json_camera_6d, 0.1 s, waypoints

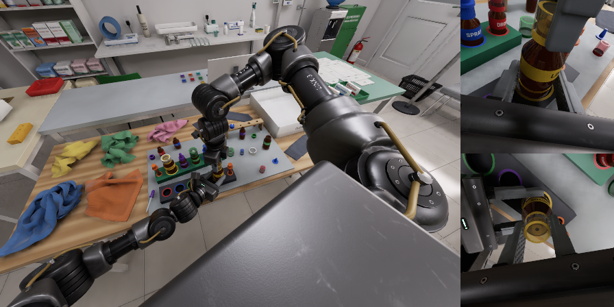R -52 49 626, 0 64 77, 30 -73 61, 33. L -55 94 677, 49 -43 76, 86 40 -32, 46. Base. Head -36 51. Camera 637, 0 -63 -78
{"right": {"position": [-0.052, 0.049, 0.626], "rotation": [-0.953, -0.234, 0.190, 0.302, -0.733, 0.610], "gripper": 0.033}, "left": {"position": [-0.055, 0.094, 0.677], "rotation": [0.168, -0.807, -0.566, 0.856, 0.404, -0.322], "gripper": 0.046}, "base": [0.000, 0.000, 0.000], "head": [-0.627, 0.890]}

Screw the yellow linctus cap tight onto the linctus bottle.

{"right": {"position": [-0.051, 0.049, 0.630], "rotation": [-0.370, -0.719, 0.589, 0.929, -0.288, 0.233], "gripper": 0.023}, "left": {"position": [-0.055, 0.095, 0.676], "rotation": [0.154, -0.808, -0.568, 0.856, 0.397, -0.332], "gripper": 0.035}, "base": [0.000, 0.000, 0.001], "head": [-0.613, 0.891]}
